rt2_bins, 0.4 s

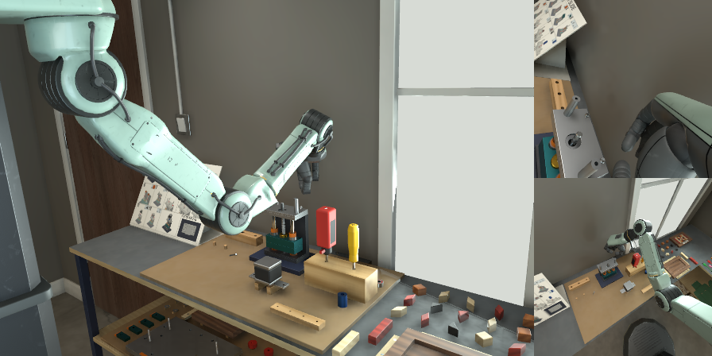R 737 102 243, 4 5 -100, 66 75 7, 5, tips 22 39 129, 24 74 130, 8 53 89, -13 48 79. Base. Camera -233 -786 641, 66 71 -26, 72 -69 -6

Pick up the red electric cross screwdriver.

0 128 128 129 128 128 128 244 128 128 128 128 128 128 128 128 128 128 128 128 128 128 128
